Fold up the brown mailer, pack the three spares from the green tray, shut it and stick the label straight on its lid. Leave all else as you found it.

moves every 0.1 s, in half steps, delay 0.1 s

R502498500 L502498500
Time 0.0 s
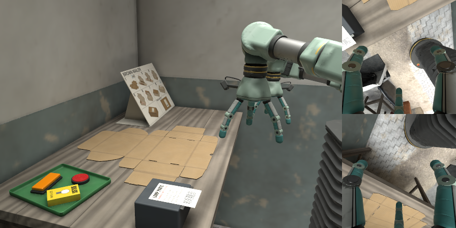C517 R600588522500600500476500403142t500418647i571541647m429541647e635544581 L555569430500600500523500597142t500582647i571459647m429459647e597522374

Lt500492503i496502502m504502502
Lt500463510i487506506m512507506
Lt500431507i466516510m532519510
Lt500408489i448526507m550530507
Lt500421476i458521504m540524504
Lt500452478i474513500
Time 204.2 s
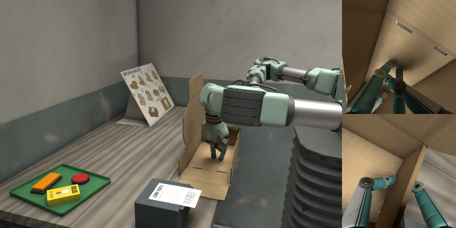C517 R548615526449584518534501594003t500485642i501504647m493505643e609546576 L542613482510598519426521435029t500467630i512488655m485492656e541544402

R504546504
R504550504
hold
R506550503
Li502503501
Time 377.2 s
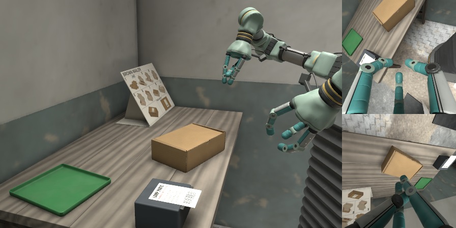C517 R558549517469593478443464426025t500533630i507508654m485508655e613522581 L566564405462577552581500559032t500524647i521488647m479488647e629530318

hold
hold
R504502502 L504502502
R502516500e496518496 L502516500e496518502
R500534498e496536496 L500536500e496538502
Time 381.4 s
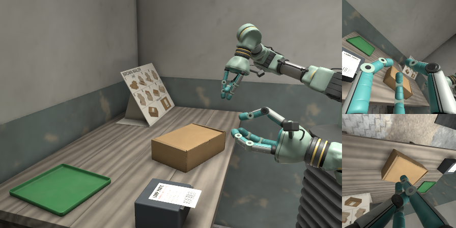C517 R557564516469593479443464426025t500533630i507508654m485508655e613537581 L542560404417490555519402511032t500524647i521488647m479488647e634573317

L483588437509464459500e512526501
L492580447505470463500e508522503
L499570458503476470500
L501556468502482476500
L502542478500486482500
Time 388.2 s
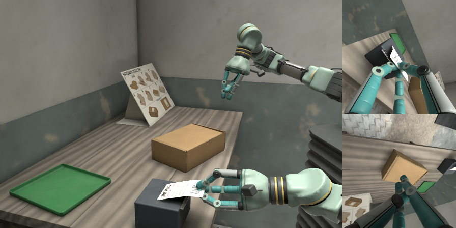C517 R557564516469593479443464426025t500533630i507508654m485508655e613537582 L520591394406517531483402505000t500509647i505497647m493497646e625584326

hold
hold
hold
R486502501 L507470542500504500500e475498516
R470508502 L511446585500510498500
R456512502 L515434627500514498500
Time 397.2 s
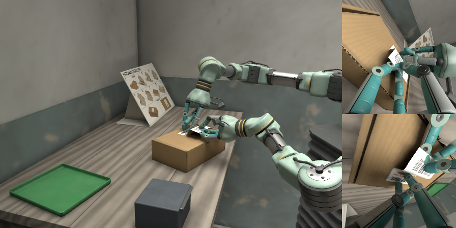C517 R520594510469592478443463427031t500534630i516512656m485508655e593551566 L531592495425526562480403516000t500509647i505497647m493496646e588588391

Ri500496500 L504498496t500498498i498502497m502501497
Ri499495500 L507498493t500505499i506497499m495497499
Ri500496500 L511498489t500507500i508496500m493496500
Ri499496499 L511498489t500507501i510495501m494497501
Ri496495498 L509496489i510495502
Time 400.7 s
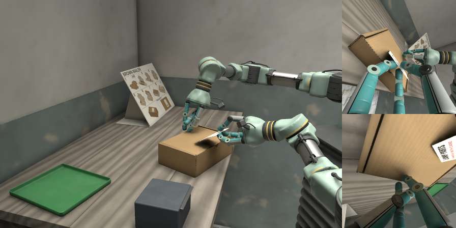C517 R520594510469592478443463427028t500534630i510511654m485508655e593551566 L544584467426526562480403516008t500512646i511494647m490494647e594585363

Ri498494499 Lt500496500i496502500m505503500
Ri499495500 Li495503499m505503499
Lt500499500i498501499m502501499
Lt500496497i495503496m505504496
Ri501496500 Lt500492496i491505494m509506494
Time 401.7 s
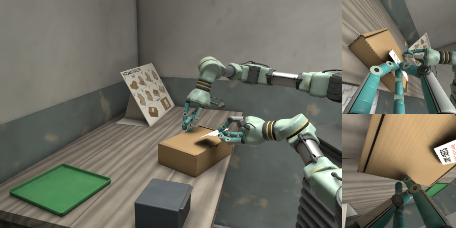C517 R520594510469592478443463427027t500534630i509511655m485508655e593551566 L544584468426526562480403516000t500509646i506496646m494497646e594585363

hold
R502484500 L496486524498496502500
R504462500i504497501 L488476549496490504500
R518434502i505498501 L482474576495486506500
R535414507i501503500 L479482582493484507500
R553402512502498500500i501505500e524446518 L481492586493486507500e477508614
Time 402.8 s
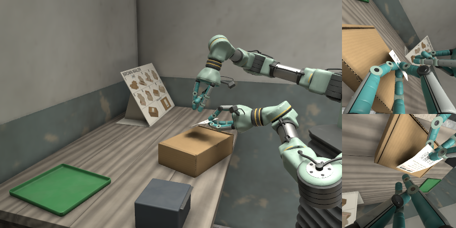C517 R529574513469593479443464426029t500534630i512512656m485508655e598540570 L538581488417525550483403519000t500509646i506496646m495497646e588586391

Ri503502501
hold
hold
hold
Ri500499500
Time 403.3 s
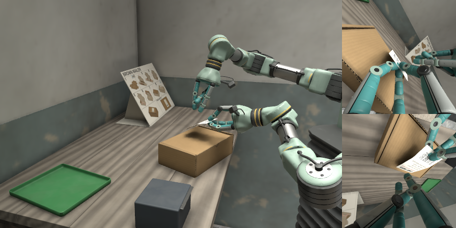C517 R529574512469593479443464426031t500534630i515514656m485508655e598539570 L538581488417525550483403519000t500509646i506496646m495497646e587586391

hold
Ri499499500
Ri500501500
Ri501501500
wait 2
R495514488i502501500 L504510498
R488532477i502501500 L506524498500498500500
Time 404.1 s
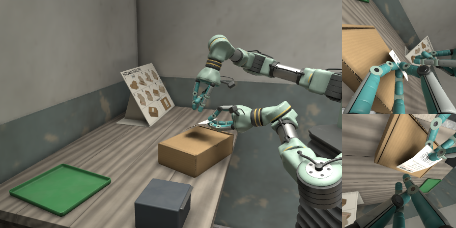C517 R529574512469593479443464426029t500534630i512512656m485508655e598539570 L538581488417525550483403519000t500509646i506496646m495497646e588586391

R481548467i502501500 L508538495
R479552466 L506542496
R479552464 L506542496500498500500
R481550467i504502501 L506538498
R486542475 L508526497
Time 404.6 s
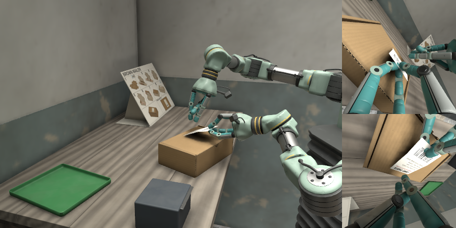C517 R525584506470593479443465426027t500534630i509510655m485508655e594544566 L538589487417525549482403519000t500509646i506496646m495497646e589590390

R493536487
R500530494i504503501 L504502498
R504528498i504503501
R504522500
R502518500i502501500
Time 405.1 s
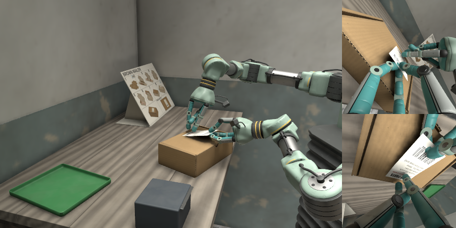C517 R523592504470593479443465426029t500534630i511512656m485508655e592548564 L539592487416525549482403519000t500509646i506496646m495497646e591593390

R502514498i503501500
R502510498
R502506498i503502501
hold
R502504498500500500500i504502500
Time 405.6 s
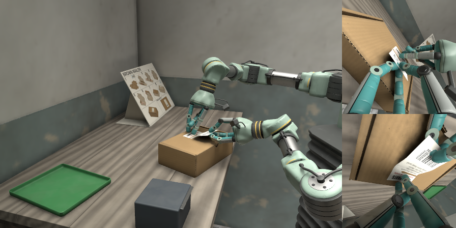C517 R523594504469593479443464426028t500534630i510511655m485508655e592550565 L539592487416525549482403519000t500509646i506496646m495497646e591593390

R502504498
Ri504501500
Ri505502500
Ri506502500 Lt500496498i495503497m506503497
Ri507502500 Lt500499500i499500500m501500500
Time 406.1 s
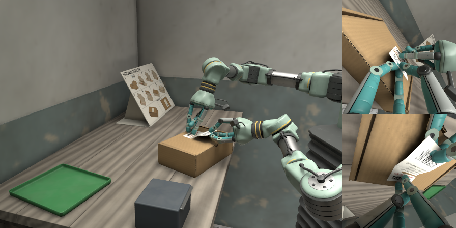C517 R523594504469593478443464426027t500534630i509511655m485508655e592550565 L539592487416525549482403519000t500509646i506496646m494497646e591593390

Lt500502500i501499500m499499500
Ri507502499 Lt500503500i502499500m497499500
Ri507502500 Lt500504499i503499499m496498499
Ri509503501 Lt500506500i505497500m492496500
Ri505501501 Li505498500m490495500
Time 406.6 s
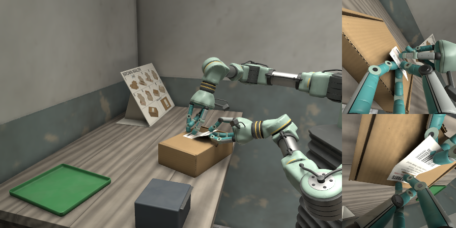C517 R523594504469593478443464426030t500534630i513513653m485508655e592550565 L539592487416525549482403519005t500512646i509494646m493495646e591593390

Li505498501m490495501
Ri502499501 Lm492496501
Ri501498501 Lm494497501
Lm496498501
Ri501497501 Lm497499501
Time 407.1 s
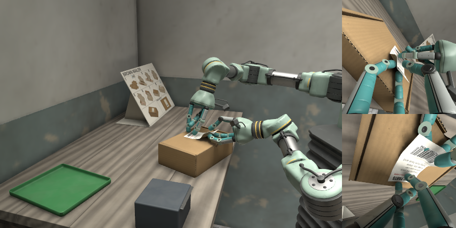C517 R523594504469593478443464426032t500534630i515515654m485508655e592550565 L539592487416525549482403519019t500516646i514492647m483490646e591593390

Ri501497501 Lm498500502
Ri501497501
Ri500497501 Lm499501502
Ri502498501 Lm503502500
Ri500496500 Lm504502499
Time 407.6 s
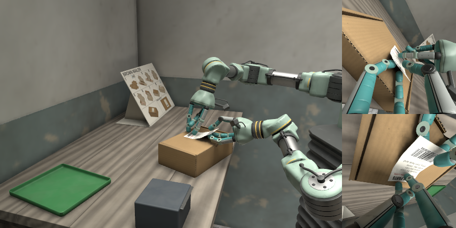C517 R524594504469593478444463426031t500534630i514514656m485508655e592550565 L539592487417525549482403519020t500516646i514492647m482490648e591593390

Ri502497500
Ri500496499
Ri501497500 L500498498
Ri500496500
R502504500i500496500
hold
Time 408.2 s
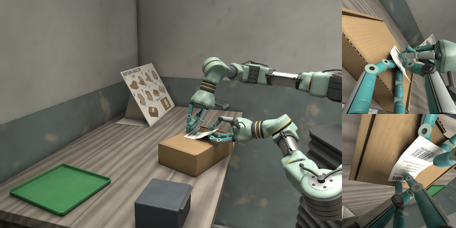C517 R523594504469593478444463426031t500534630i514513656m485508655e592550565 L539592487416525549482403519017t500516646i514492647m485492647e591593390

Ri500496499
hold
Ri501496500 L502496498
Ri500495499 L500496496
L497496492
L497498490
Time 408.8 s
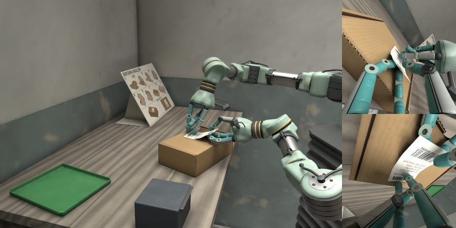C517 R523594504469592478444463426031t500534630i514513656m485508655e592550565 L539592487416525549482403519017t500516646i514492647m485492647e591593390

Ri499495499 L497498490
Ri499494499 L497498490
Ri500495500 L497496490
hold
hold
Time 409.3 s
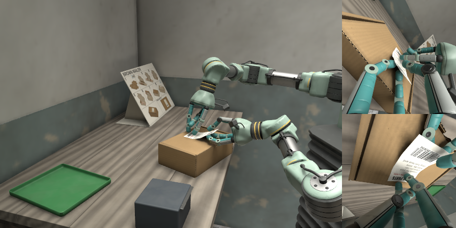C517 R523594504469592478444463426031t500534630i514513655m485508655e592550565 L538592485416525549482403519017t500516646i514492647m485492647e590592388

Ri498494499
L502498498
hold
Ri498493499
L504498504502500500500
Ri497493499 L509498511506498496500
L514498519507498493500
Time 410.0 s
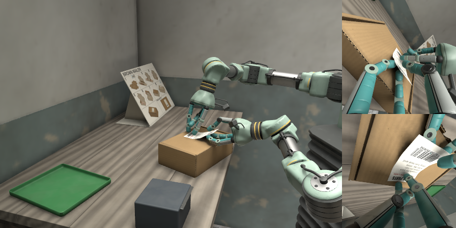C517 R523594504469592478444463426030t500534630i513513656m485508655e592550565 L538592485416525549482403519017t500516646i514492647m485492647e591592388

L516498523509498491500
Ri498494499 L514498519509498493500
Ri499494499
hold
hold
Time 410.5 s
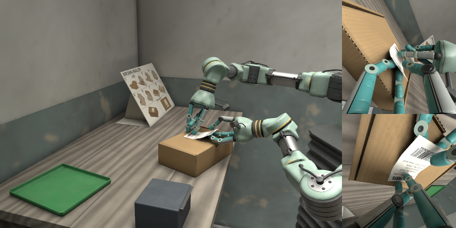C517 R523594504469592478444463426030t500534630i513513656m485508655e592550565 L540592489417526549477403513017t500516646i514492647m485492647e591595392

Lt500496500i496502500m504502500
Ri498493498 Lm505503500
Lt500495500i495503500
Ri497493498 Lt500495500i495503500m505503500
Lt500496500i495503500m505503500
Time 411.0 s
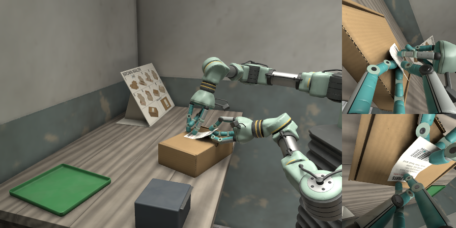C517 R523594504469592478444463426030t500534630i513513655m485508655e592550565 L540592489417526549477403513009t500513646i511494647m489494647e591595392

Ri496492498 Lt500495500i495503500m505503500
Lt500499500m504502499
Ri495492498 Lt500497498i495503497m505503497
Ri497493499 Lt500497497m505503496
Lt500494498i495504497m507504497
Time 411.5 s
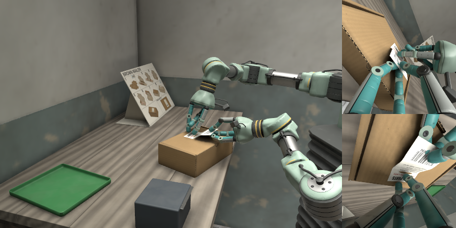C517 R523594504469592478444463426029t500534630i512512655m485508655e592550565 L540592489417526549477403513002t500510647i507496648m492496648e591595392

Li494503497m506503497
hold
hold
hold
Ri499494499 L500498496500506500500
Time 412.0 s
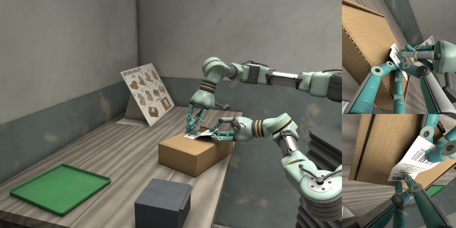C517 R523594504469592478444463426029t500534630i511511655m485508655e592550565 L540592489417526549477403513000t500509647i506496647m494496647e591595392

L497498492500512500500
L495498488500516500500
Ri499495499 L493498487500518500500i495504497
Ri500495499 L491498485500518500500
L491498483500516500500
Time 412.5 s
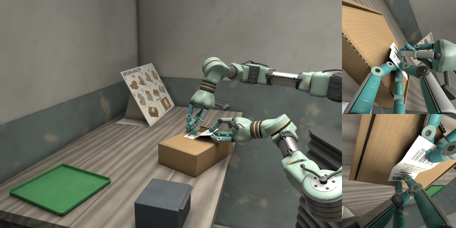C517 R523594504469592478444463426029t500534630i512512655m485508655e592550565 L540592488421526556478403514000t500509647i505496647m493496647e590592387

L495498488500512500500
hold
Ri500495500
hold
Ri501496500
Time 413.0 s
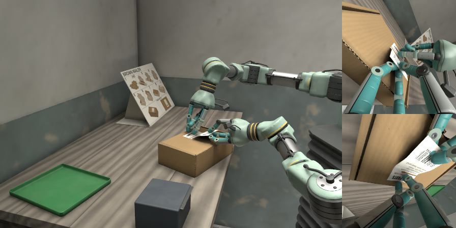C517 R523594504469592478444463426028t500534630i511511655m485508655e592550565 L538592487425526561480403516000t500509647i506496647m493496647e590589382

Ri502496500
Ri502497500 L502496496t500496498m505503497
Ri503497500 L500496496500504500500i496503498
R504504500500500498500 Lm504503498
R504506498495500492500i503497500 L500498496t500497498i497503498
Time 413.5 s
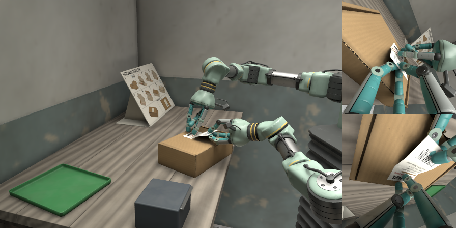C517 R523594504469592478444463426028t500534630i511511655m485508655e592550565 L538592487426526562480403516000t500509647i506496647m493496647e590588381

R506506496493500489500
R508508495491500485500
R508508495491500487500i503497501 L502498498i497502498
Ri504499501
hold
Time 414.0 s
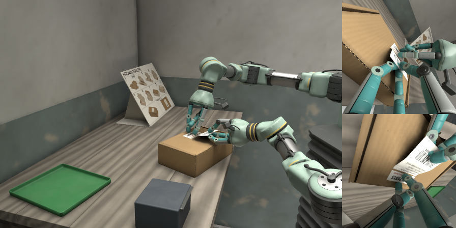C517 R524594504474593473441463428030t500534630i513509655m483509656e592551565 L538592486427526563480403517000t500509647i506496647m493496647e590588381

Ri500502500
Ri499503500
Rm503498500
Ri499502500
R502508498504498502500m504498499
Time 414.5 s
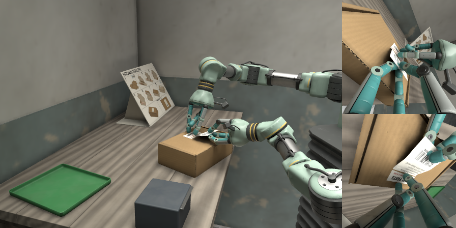C517 R524594504475593472441463429031t500534630i513512655m483509656e592551565 L538592486427526563480403517000t500509647i506496647m493496647e590588380

R498508500508498505500m505497499
R496508502513500511500m506496498
R496508502513500511500m503497499
R498508500511500509500m504496498 Lt500497499
Rm497502501
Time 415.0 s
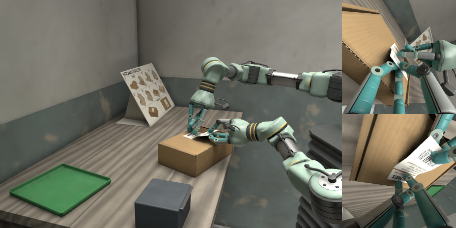C517 R524594504470592477444463426028t500534630i514513656m489506655e592551565 L538592486427526563480403517000t500509647i506496647m493496647e590588380

R498510500i498499500m496503501
hold
Ri498498499
Ri498497499
L504496498
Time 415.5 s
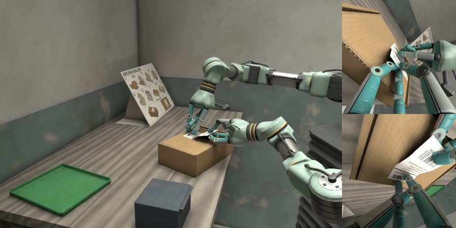C517 R523594504468592478444463425031t500534630i513514656m485508655e592550565 L538592486427526563480403517000t500509647i506496647m493496647e590588381

L506496496
Ri498496499 L509496491
L511496489
L515496487
Ri497495499 L517494487
